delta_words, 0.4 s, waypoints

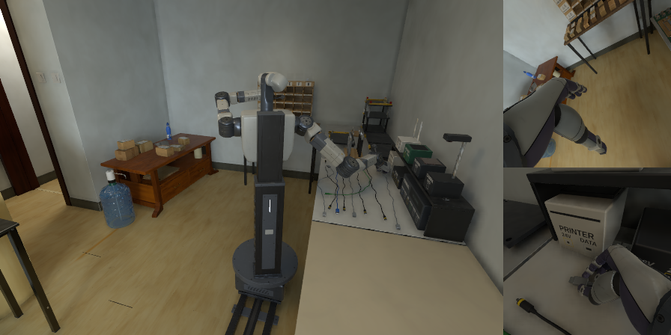R 896 705 1624, 6 77 64, 99 1 -11, 3, tips 15 33 124, 16 59 125, 6 43 70, -10 40 62, -21 40 56. L 126 397 1896, 0 100 0, 6 0 -100, 96, tips 15 12 123, 21 -106 124, 4 -106 125, -13 -107 122, -28 -104 102. Base. Camera 719, 0 39 92, 100 1 0

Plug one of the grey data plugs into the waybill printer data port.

R up 19 away 1 close 3t502518494i503482493m500500496r500500496l500501497 L right 0 B500500500
